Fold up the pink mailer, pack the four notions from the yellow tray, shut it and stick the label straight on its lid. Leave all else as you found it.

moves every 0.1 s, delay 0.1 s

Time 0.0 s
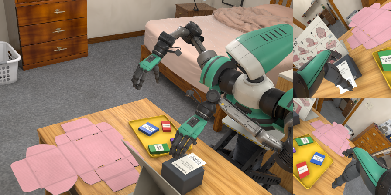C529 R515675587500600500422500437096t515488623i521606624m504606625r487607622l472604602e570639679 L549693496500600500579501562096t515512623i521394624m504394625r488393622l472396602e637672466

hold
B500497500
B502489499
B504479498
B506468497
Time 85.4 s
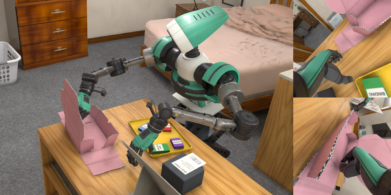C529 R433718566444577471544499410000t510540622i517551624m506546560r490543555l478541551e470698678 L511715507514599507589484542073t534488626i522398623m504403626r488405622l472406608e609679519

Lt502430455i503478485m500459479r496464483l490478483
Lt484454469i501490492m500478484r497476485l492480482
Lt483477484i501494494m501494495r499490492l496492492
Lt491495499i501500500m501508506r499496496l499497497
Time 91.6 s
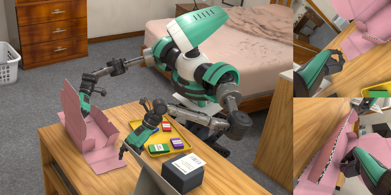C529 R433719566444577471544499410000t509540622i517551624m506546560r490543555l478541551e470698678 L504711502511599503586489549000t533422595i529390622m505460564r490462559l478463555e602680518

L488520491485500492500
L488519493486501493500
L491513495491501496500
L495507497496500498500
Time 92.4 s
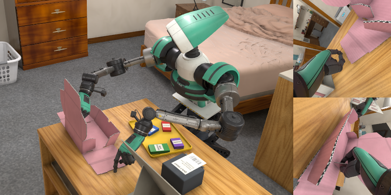C529 R433719566444577471544499410000t508540622i517551624m506546560r490543555l478541551e470698678 L500720496520596481586492551000t533422595i529390622m505460564r490462559l478463555e595681519

L494510505
L495511503501500500500
L495512504507500503500i502500500
L494513505513500505500
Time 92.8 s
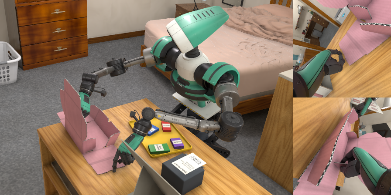C529 R433719566444577471544499410000t508540622i517551624m506546560r490543555l478541551e470698678 L499721498519596481586493551000t533422595i526390621m505460564r490462559l478463555e595682519

R497524500 L494513504517501507500i503501500
L495512503518501507500i504502501
L497512501519502507500i505503501
L497512500519502507500i507505501
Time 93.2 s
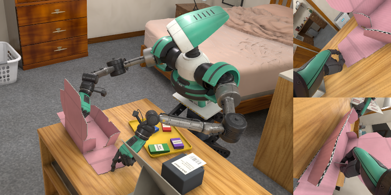C529 R433719566443577471544499410000t508540622i517551624m506546560r490543555l478541551e470698678 L497723500507600499586494551000t533422595i523386620m505460564r490462559l478463555e599684519

L497512499519502507500i509505501
L497513500520502507500i509506502
L497513500520503507500i510505502
L497512501519503507500i510505502
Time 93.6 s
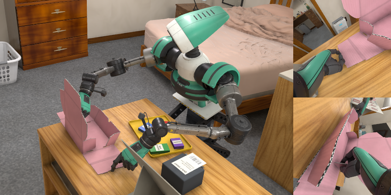C529 R433719566443577471544499410000t508540622i517551624m506546560r490543555l478541551e470698678 L498723500493597523587494549000t533422595i523387619m505460564r490462559l478463555e603686519

L497509501515503504500i510506502e500503501
L496504502510504501500i510506502
R497524500 L495499502505504499500i510507502
L495495503i510507502
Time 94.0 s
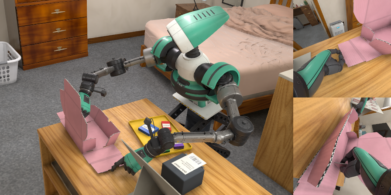C529 R433719566443577471544499410000t508540622i517551624m506546560r490543555l478541551e470698679 L498724499485590540587494548000t533422595i527387620m505460564r490462559l478463555e605687520

L495496504i510508502
Li509507502
hold
Li505503501
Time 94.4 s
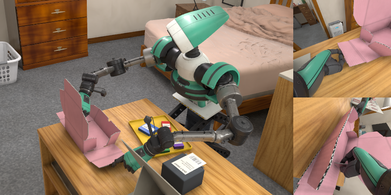C529 R433719566443577471544499410000t508540622i517551623m506546559r490543555l478541551e470698679 L498722500486590541588492547000t533422595i534395622m505460564r490462559l478463555e605687520

L497502501i504501500
L499499502499502502500i503499500
L500495504498504504500i501499500
R498524500 L499494503496509507500i500499500
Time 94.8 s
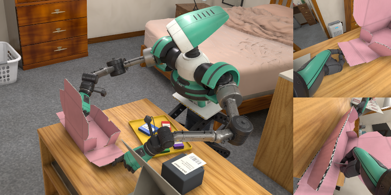C529 R433719566443577471544499410000t508540622i517551623m507546559r490543555l478541551e470698679 L498721500485590541588493546000t533422595i536394623m505460564r490462559l478463555e605687520

L496494500495513509500i499499500
L495497498495513509500i499499500
L495499497496511507500i498499500
L495500498497509506500i498500500
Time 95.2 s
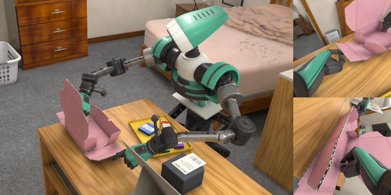C529 R433719566443577471544499410000t508540622i517551623m507546559r490543555l478541551e470698679 L498718501480590538594507533000t533422595i534393623m505460564r490462559l478463555e607687520

L494501499497509506500i498501500
L492502500496509506500i498500499
L491503501495510506500i498498499
L491503502495510506500i498496498
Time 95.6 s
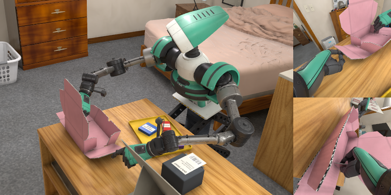C529 R433719566443577471544499410000t508540622i517551623m506546559r490543555l478541551e470698679 L497718501477590537597517520000t533422595i531394623m505460564r490462559l478463555e606689520

L490504502495510506500i498496498
L490505502495511505500i499497498
L490505500494511504500i500498499
L489505500494512504500i501500500
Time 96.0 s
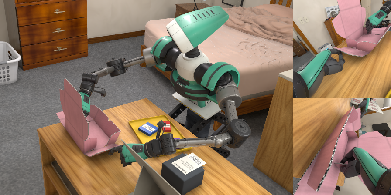C529 R433719566443577471544499410000t508540622i517551623m506546559r490543555l478541551e470698679 L494718502474591533596526505000t533422595i527390621m505460564r490462559l478463555e603692521

L490505500494511503500i501500500
L492505500496507502500
Li501500500
Li501500501
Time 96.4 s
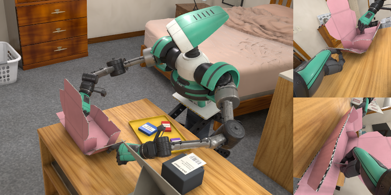C529 R433719566443577471544499410000t508540622i517551623m507546559r490543555l478541551e470698679 L491719503474592530594531489000t533422595i528390621m505460564r490462559l478463555e598693521

hold
hold
Lt499506508i498501501
Lt497526523i497502502m500499503r500500501
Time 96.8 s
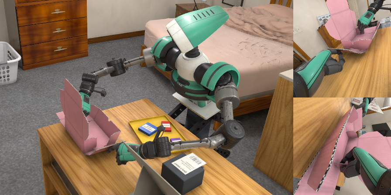C529 R433719566443577471544499410000t508540622i517551623m507546559r490543555l478541551e470698679 L491719503474592530594531489000t533422595i528390622m505460564r490462559l478463555e598693521

Lt490562531i493504502m501499505r500500502l501499501
Lt486569522i491504502m501497508r500499505l501500502
Lt487556507m500498507l501499504
Lt491533497m500498505
